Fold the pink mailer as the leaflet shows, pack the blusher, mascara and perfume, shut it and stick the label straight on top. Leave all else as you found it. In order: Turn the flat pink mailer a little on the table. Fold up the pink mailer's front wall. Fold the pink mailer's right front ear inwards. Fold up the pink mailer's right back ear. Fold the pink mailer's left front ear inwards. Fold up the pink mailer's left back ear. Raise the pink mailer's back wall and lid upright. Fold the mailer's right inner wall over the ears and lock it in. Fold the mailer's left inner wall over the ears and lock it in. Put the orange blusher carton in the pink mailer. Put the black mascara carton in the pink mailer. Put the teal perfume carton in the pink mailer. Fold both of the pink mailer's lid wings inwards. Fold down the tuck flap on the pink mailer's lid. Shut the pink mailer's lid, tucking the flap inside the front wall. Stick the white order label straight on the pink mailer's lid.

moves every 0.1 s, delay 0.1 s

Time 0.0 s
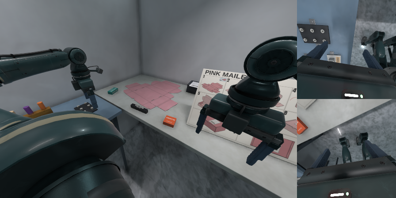C531 R550563292500600500567499426110e598518236 L429571358500600500566500425110e393522292 E547531

hold
R500499500 L500498500
R500495500e500495500 L500495500e500495500
R500489500e500489500 L500489500e500488500
R500483500e500483500 L500484500e500483500
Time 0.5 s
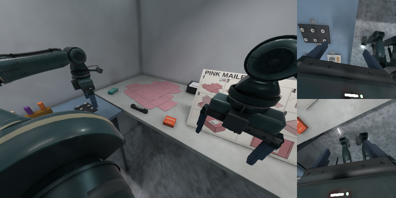C531 R550563292500600500567499426110e598518236 L429570358500600500566500425110e393523292 E547531

R500479500e500480500 L500479500e500480500
R500475500e499477500 L500475500e500478500
R500475500e499477500 L500474500e500478500
R500477500e500478500 L500477500e500479500
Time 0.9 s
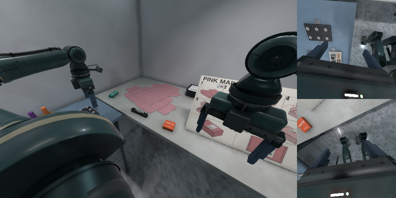C531 R550561292501600500567499426110e598518236 L429569358500600500567500425110e393523292 E547531

R500479500e500479500 L500480500e500479500
R500479500e500479500 L500480500e500479500
R500479500e500479500 L500479500e500479500
R500478500e500479500 L500478500e500479500
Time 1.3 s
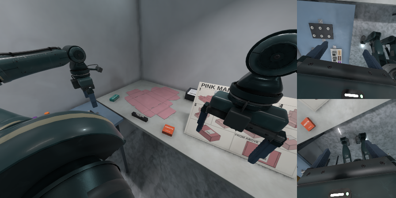C531 R550561292501600500567499426110e598518236 L429569358500600500567500425110e393523292 E547531

R500480500e500479500 L500480500e500479500
R500480500e500479500 L500480500e500479500
R500480500e500479500 L500480500e500479500
R500479500e500479500 L500479500e500479500
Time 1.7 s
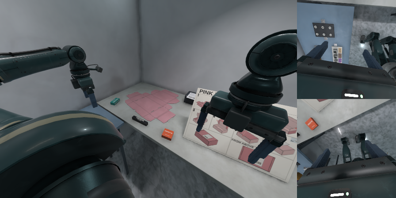C531 R550561292501600500567499426110e598518236 L429569358500600500566500425110e393523292 E547531

R500480500e500479500 L500479500e500479500
R500479500e500479500 L500479500e500479500
R500480500e500480500 L500480500e500479500
R500480500e500480500 L500480500e500480500
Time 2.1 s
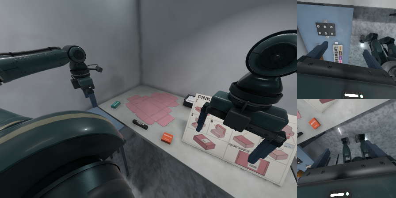C531 R550561292501600500567499426110e598518236 L429569358500600500567500425110e393523292 E547531

R500480500e500480500 L500480500e500480500
R500480500e500480500 L500480500e500480500
R500480500e500480500 L500481500e500480500
R500482500e501481500 L500482500e500480500
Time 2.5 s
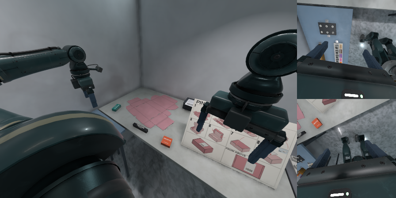C531 R550561292501600500567499426110e598518236 L429569358500600500567500425110e393523292 E547531

R500485500e501482500 L500485500e499480500
R500491500e501488500 L500491500e500486500
L500496500
hold
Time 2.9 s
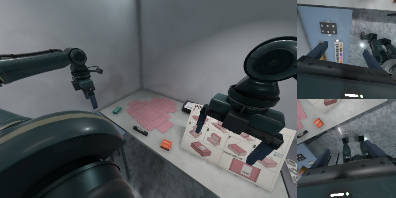C531 R549563292500600500567499426110e598518237 L429571358500600500566500425110e393522292 E547531

hold
hold
hold
hold
Re497485495
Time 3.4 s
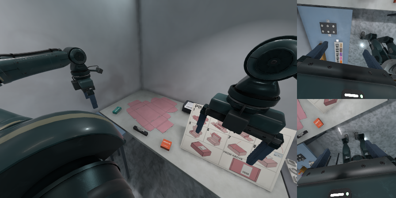C531 R550563292500600500567499426110e598518236 L429571358500600500566500425110e393522292 E547531

Re493472490
R500498500e490467488
Re488468488
Re485469489
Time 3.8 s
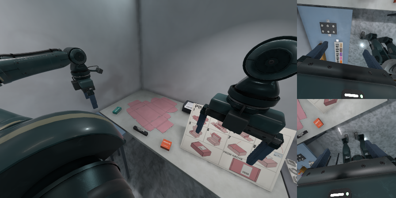C531 R550563292501600499567499426110e596509233 L429571358500600500566500425110e393522292 E547531

R501499501501500500500e483470490
Re484474491
L500500500
hold
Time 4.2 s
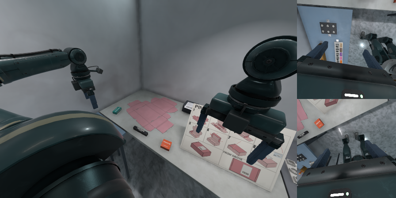C531 R550563292501600500567499426110e589496229 L429571358500600500566500425110e393522292 E547531

hold
hold
hold
L509501501500504500460
L519503502499509500460
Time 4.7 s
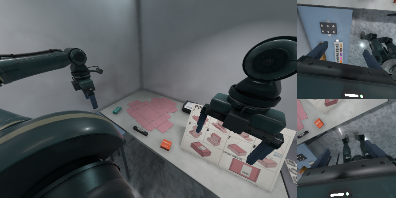C531 R550563292501600500567499426110e588496229 L429571358500600500566500425110e393522292 E547531

L529506503499514500460
L537508504499518499460
L547509506499522499463
R501502499500499500460 L553510506498525499500
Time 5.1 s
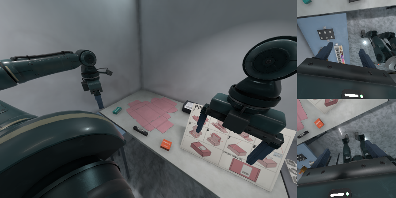C531 R550563292501600500567499426110e588496229 L441573359500600499551499414078e395524300 E547531

R506510496501494500460 L556511506498526499500
R512518493502489500460 L555511506498526499500e524526549
R517525489502484500460e518511489 L552510506499525499500
R520531487502480500460e522515487 L549509506499524498500
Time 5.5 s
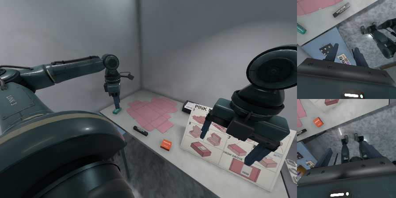C531 R552567291501600501573500432090e592498227 L464578361500600496516496401050e403531320 E547531

R523536485503476499500e526519484 L550510505499524498500
R526540483504473499500e528523481 L554512503499526498500
R528541482504473499500e527525479 L555513497499527498500
R528541482504473498500e525526478 L553514490498526497500
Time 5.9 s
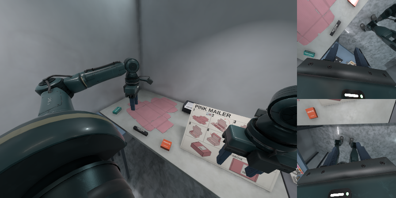C531 R561582284500600506592503461054e602506221 L486582363501600494479494402050e418544337 E547531

R527540482504473498500e522526477 L549515483498526497500
R525539483504474498500e519525478 L547516478499526497500
R520532487503479498500e514519482 L544515477500523498500
R515522491502485498500 L541514478499522498500
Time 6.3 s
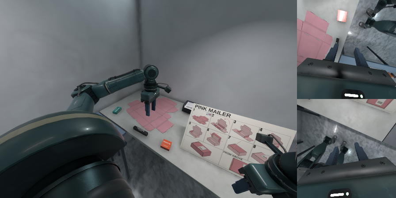C531 R573599277498599512600502499050e612517211 L508588356501600491443494418050e436555346 E547531

R508512495501492498500 L542515478499523497500e537510509
R504505497501496499500 L546517476498525496500e539506508
L548517475499526496500
L547516475499526496500
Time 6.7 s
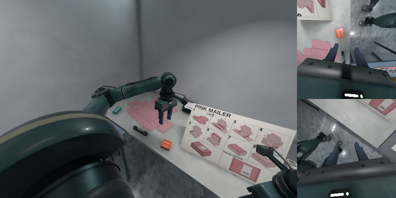C531 R577605274498599514599500515050e614520207 L526595346501599489418495443050e453560350 E547531

R500500501 L543514478499523496500
L537513481499520497500
L528510485499515498500
L520507489499511498500
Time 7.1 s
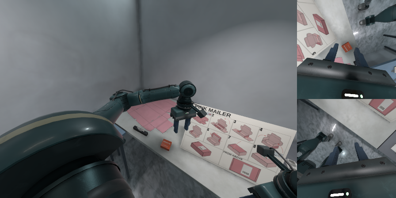C531 R577605274498599514599500515050e614521207 L544601336502599487403498475050e470565350 E547531

L510503495
L503502499500502499500
L500500500
L500500500
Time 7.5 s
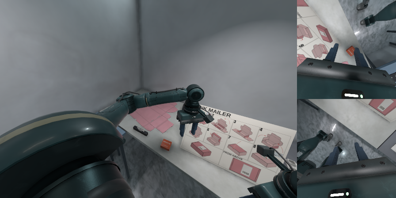C531 R577605274498599514599500515050e614521207 L550603333502599486401500485050e476566349 E547531

hold
B502502503
B506507508
B511512515
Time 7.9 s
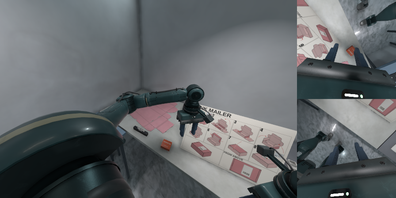C531 R577605274498599514599500515050e614521207 L550603333502599486401500485050e476566349 E547531

B516517521
B519521527
B523526532
B526529536
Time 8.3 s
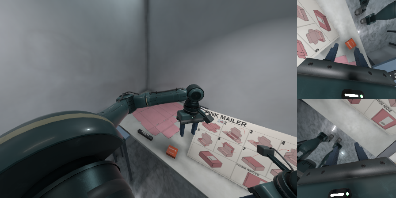C531 R577605274498599514599500515050e614521204 L550603333502599486401500485050e477566348 E547531

B529533540
B530535543
B532537546
B533539548
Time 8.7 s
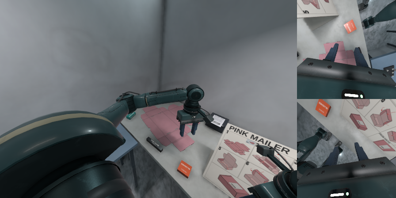C531 R577605274498599514599500515050e613521203 L550603333502599486401500485050e478566347 E547531

B534540549
B534540548
B534539548
B533538547
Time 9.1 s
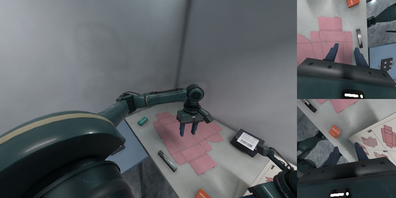C531 R577605274498599514599500515050e613521202 L550603333502599486401500485050e478566346 E547531

B531536545
B529533541
B526530537
R500500499 B523526533
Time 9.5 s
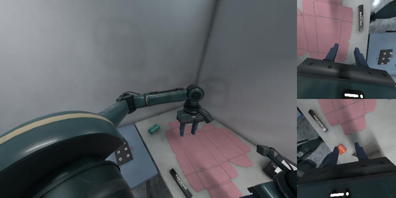C531 R577605274498599514599500515050e614520203 L550603333502599486401500485050e477566347 E547531

B520522528
B517518523
B512514517
B508509511
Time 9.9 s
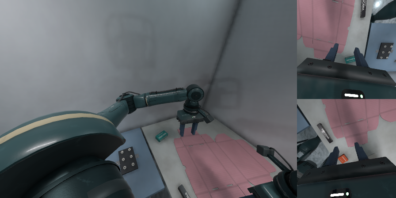C531 R577605274498599514599500515050e614520205 L550603333502599486401500485050e476566348 E547531

hold
hold
hold
hold
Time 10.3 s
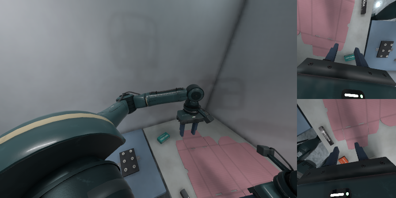C531 R577605274498599514599500515050e614521208 L550603333502599486401500485050e476566349 E547531

hold
hold
hold
E499501
E485508
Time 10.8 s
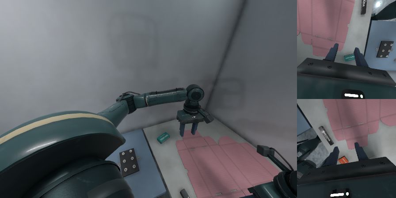C531 R577605274498599514599500515050e614521207 L550603333502599486401500485050e476566349 E547531

E457522
E422540
E392556
E374566
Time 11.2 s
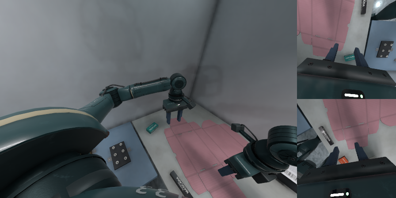C537 R566603289495599513594500534050e616518231 L528601342505599487406500466050e453564343 E536537

E373567
E388559
E419542
hold
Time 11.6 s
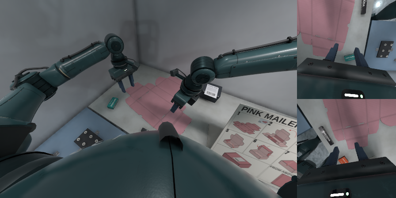C552 R529598317489599509565500576050e600513291 L470595344511599491435500424050e403559307 E506553

hold
hold
hold
hold
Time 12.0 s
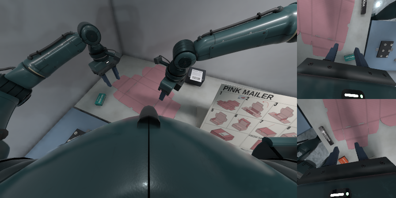C556 R519597320488599508556500583050e594512302 L458595341512599492444500417050e396558297 E500556

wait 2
R500512503500500499500 L500510507
R501525505499500499500 L499520515501500501500
R501534507498500498500 L498528521501500502500
R501538509499500498500 L499530524501500502500
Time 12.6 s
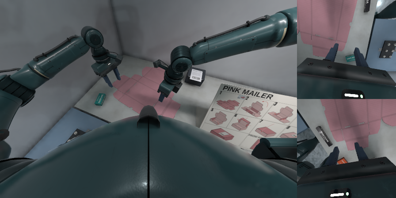C556 R519604322489599507556500583050e592515304 L457600345511599493444500417050e397559298 E500556

R501543509499500497500e485522512 L499534526501500502500
R501546510498500497500e483524512 L499537528502500502500
R501544510e484525510 L498536527
R501540509499500498500e489526507 L498533526502500501500
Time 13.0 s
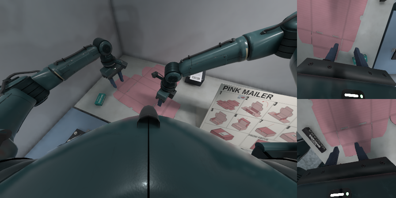C556 R520623326494600504556500583050e586525309 L457615356508600494444499417050e404564301 E500556

R501537506e494533505 L498534527502500502500
R501534504500500498500 L499536528502500502500
R501527503500500499500 L499534524502500502500
R500518501 L499531518
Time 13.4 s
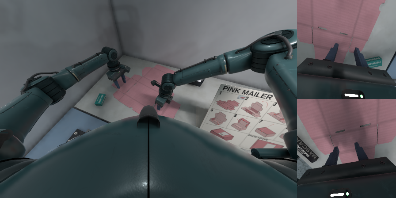C556 R520638328496600503556500583050e582538311 L456630367505600495443499418050e414567305 E500556

R500512500 L499526511502500501500
R500510500 L500523504
R500507500 L500516501
R500504500 L500511500
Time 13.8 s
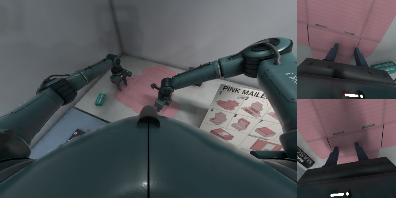C556 R520643328496600503556500583050e581543312 L456641371504600497443500418050e422570306 E500556

L500509500
L500507501
L500506501
hold
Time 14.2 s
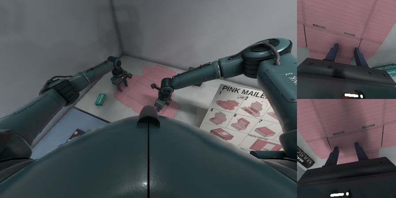C555 R520643329496600503556500583049e581543312 L456643372504600497443500418050e423571307 E500556

hold
R502504500500499500500 L501506499500499500500
R505504500500498500500 L502506496500498500500
R509504500500496499500e509503497 L504506492499496499500
R514504500500495499500e513507495 L505506486499494499500
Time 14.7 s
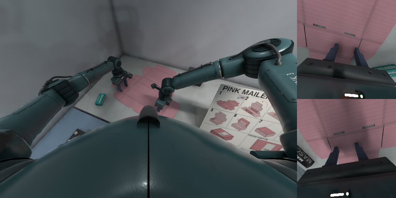C555 R520643328495600503555500584050e582543312 L457643371504600498445500417050e423571306 E500556

R518504501500493499500e517508493 L507506481499492499500
R520504502500491499500 L508506478499490499500
R522504504500489499500 L508506475499489499500
R522504506500488499500 L508506473499488499500
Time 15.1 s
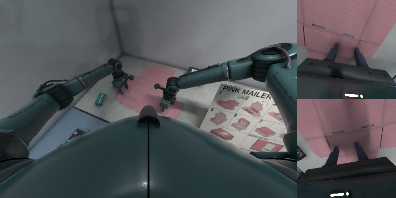C555 R526643329494600502545501589050e588544309 L459642364504600499455501411049e418573303 E500556

R521504509501487499500 L507506473498487499500
R519504511501487499500 L506506474498486499500e486506489
R516504513500487499500 L506506475499486500500
R514504515500486499500 L505506475499486500500
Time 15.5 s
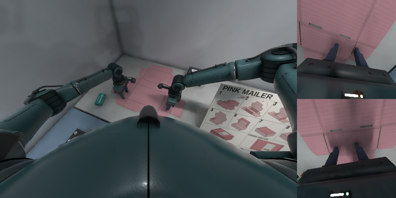C555 R533643332494600501529501596050e592543307 L461642355505600499472501404049e411576299 E500556

R512504516501487499500 L505506477499487499500
R509503516501488499500 L504506479499487499500
R507503516501488499500 L504506481499488500500
R505503515501489500500 L503506482499489500500
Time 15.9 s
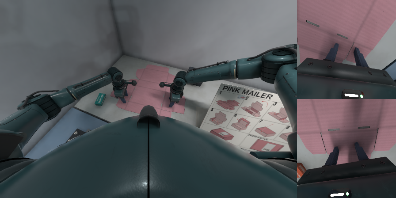C555 R537643338495600500510501599050e593544307 L463642347505600501490501401049e407578295 E500556

R504503513501491500500 L503506484499491499500
R503503511501493500500e496500502 L503506488499493499500
R502503508501495500500 L503506491499495500500
R501503506501497500500 L502506492499496500500
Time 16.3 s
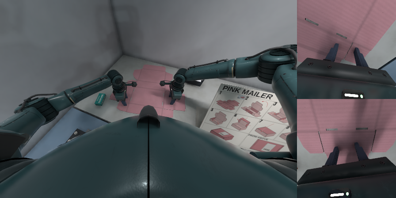C555 R539643343494600499498501600050e592544308 L464642342505600501502501400049e405579292 E500556

R501503505
R500503503501499500500
hold
hold
R500503502501500500500
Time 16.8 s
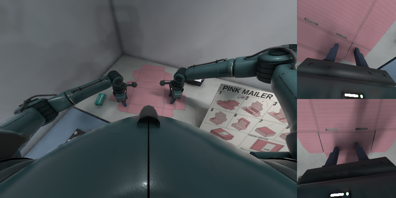C555 R539643344495600499496501600050e591544308 L464642341505600501504501400049e404580292 E500556

R500504502 L501505496
R501504503501499500500 L501505495499499500500
R501505505501498500500 L502506494499498500500
R501505507501496500500 L503506493499496500500
R502505509501495501500 L504506491499495499500
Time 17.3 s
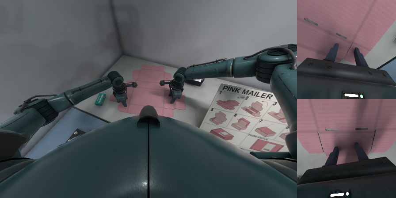C555 R539643344495600499494501600050e591544308 L464642341505600501506501400049e404580291 E500556

R502505512501493501500 L506506489499493499500
R502505515501491500500 L507506487499491500500
R502505514502491500500 L507506486499491500500
R501504512502492500500 L506506488499492499500
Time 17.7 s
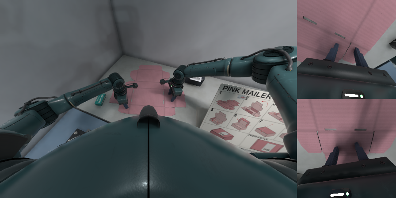C555 R539643349495600498483501599050e589546309 L466642337504600502517501401049e404581290 E500556

R501504510501494500500 L505505490499494499500
R501502507 L504504493499496500500
R500496502 L504497497
R497489497501500500460 L505490502499501499515
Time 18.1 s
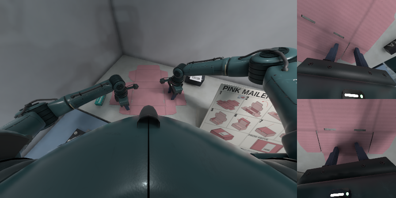C555 R540643351496600498477501597050e588547309 L467642334504600502524501403050e404582289 E500556

R490485485500502500460e504485500 L509484514500503497500
R485487474500504500460e502484501 L514484522500505496500
R481489464499506499460 L520486528500507495500
R477490458498507499500 L524489531501508495500
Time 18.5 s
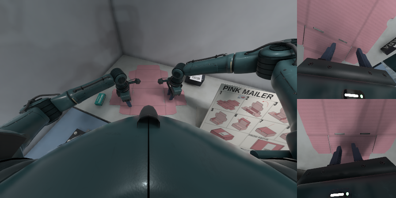C556 R535638343496600498481501598027e589542309 L472636340509600501518499402065e407581292 E500556

R474492456498507498500 L529494531501509495500
R472494457498507498500 L533498531501509494500
R470497459498507499500e481496507 L534501529501509494500
R467500460498507499500 L532503527502508495500
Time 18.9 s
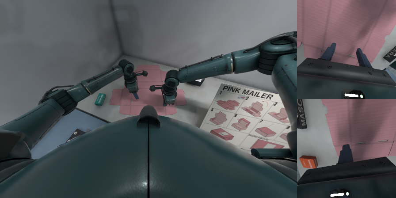C556 R524634325498600497491503600000e587538310 L485634353517599499505499400065e419579300 E500556

R469501464499507498500 L521509518502505497500
R474501468499506498500 L509514509501502498500
R482500478499504499500 L502517502
R489501487499503500500 L500515500
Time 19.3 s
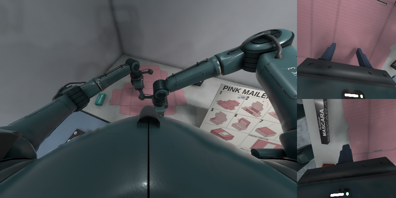C556 R512634311500600496500504600000e577538313 L493638359521598499498500400065e431578304 E500556

R495501494 L500512500
L500508500
L500504500
hold
